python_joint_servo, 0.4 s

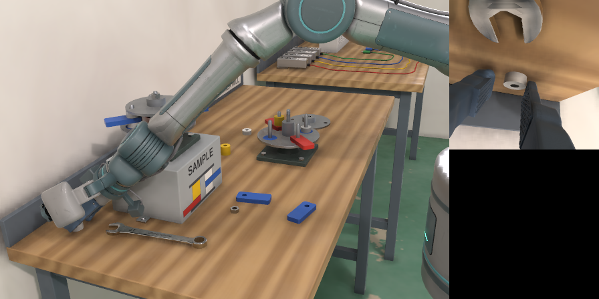R joints -26 64 70 92 -12 -72, 824 325 22, 72 12 -69, -5 99 12, 37. Torso joints 180. Camera 174 982 530, 39 -84 -39, -91 -40 -4
arm.servo_j([-0.448, 1.119, 1.219, 1.612, -0.206, -1.254])
arm.gripper.move(0.037)
torso.move(0.180)

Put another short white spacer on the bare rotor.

arm.servo_j([-0.451, 1.121, 1.216, 1.609, -0.214, -1.256])
arm.gripper.move(0.013)
